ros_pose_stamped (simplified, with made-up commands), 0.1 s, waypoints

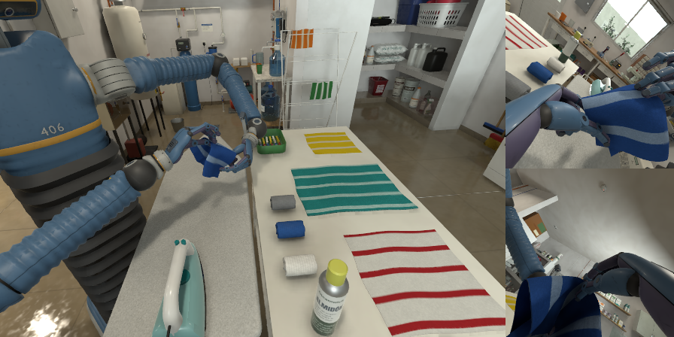R 447 326 1150, 19 91 -37, 8 37 93, 2, tips 18 33 144, 23 51 142, 6 49 142, -10 80 137. L 444 354 1051, -34 -92 -19, -93 30 21, 24, tips 16 -10 144, 15 -62 142, 6 -35 80, -9 -32 71. Camera 1014 -113 1514, -55 62 -55, 76 65 -3
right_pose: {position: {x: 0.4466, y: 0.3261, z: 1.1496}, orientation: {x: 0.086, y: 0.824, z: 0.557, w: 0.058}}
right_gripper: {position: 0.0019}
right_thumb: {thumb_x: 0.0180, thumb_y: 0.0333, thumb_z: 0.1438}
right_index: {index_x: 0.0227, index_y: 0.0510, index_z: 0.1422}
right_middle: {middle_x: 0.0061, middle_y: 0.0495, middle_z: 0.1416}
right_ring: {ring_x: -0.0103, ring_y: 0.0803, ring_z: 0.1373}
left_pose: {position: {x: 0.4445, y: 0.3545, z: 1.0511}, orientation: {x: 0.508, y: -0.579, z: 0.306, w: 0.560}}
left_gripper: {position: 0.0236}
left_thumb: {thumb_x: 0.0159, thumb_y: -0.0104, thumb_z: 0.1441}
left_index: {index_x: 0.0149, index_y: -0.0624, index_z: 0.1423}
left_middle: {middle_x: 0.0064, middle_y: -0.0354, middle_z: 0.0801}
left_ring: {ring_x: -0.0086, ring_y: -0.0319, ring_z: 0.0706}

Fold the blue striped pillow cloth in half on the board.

right_pose: {position: {x: 0.4473, y: 0.3260, z: 1.1497}, orientation: {x: 0.091, y: 0.826, z: 0.553, w: 0.058}}
right_gripper: {position: 0.0003}
right_thumb: {thumb_x: 0.0183, thumb_y: 0.0358, thumb_z: 0.1444}
right_index: {index_x: 0.0222, index_y: 0.0468, index_z: 0.1402}
right_middle: {middle_x: 0.0059, middle_y: 0.0461, middle_z: 0.1398}
right_ring: {ring_x: -0.0103, ring_y: 0.0800, ring_z: 0.1373}
left_pose: {position: {x: 0.4443, y: 0.3551, z: 1.0511}, orientation: {x: 0.509, y: -0.579, z: 0.306, w: 0.558}}
left_gripper: {position: 0.0012}
left_thumb: {thumb_x: 0.0142, thumb_y: -0.0176, thumb_z: 0.1443}
left_index: {index_x: 0.0148, index_y: -0.0537, index_z: 0.1424}
left_middle: {middle_x: 0.0063, middle_y: -0.0342, middle_z: 0.0806}
left_ring: {ring_x: -0.0086, ring_y: -0.0321, ring_z: 0.0707}
